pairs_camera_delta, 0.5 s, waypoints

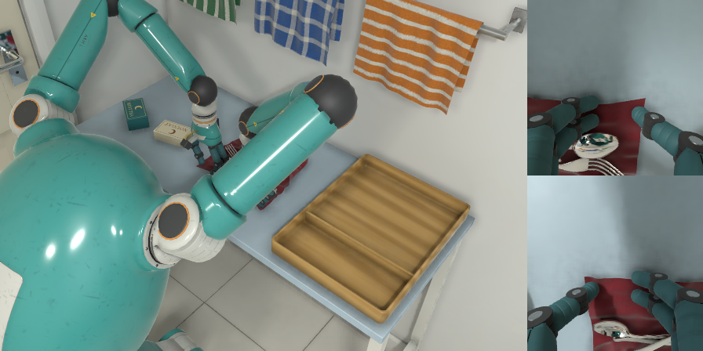R -24 54 1336, -2 73 69, -75 -47 47, 35, tips 0 -27 145, 12 26 147, -12 25 147. L -146 -29 1425, -1 73 68, -76 -45 48, 36, tips 0 27 145, 12 -26 146, -12 -25 146. Base. Camera 966, 1 -73 -68

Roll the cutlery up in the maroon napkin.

R: position x=-2 y=+1 z=+2 rotation rx=+0.0 ry=-0.1 rz=+0.1 grip=-13 thumb thumb_x=+0 thumb_y=+6 thumb_z=+0 index index_x=+0 index_y=-8 index_z=+0 middle middle_x=+0 middle_y=-8 middle_z=+0 | L: position x=+1 y=+3 z=+1 rotation rx=+0.0 ry=-0.1 rz=+0.1 grip=-10 thumb thumb_x=+0 thumb_y=-5 thumb_z=+0 index index_x=+0 index_y=+6 index_z=+0 middle middle_x=+0 middle_y=+5 middle_z=+0 | base forward=+0 left=+0 turn_left=+0.0
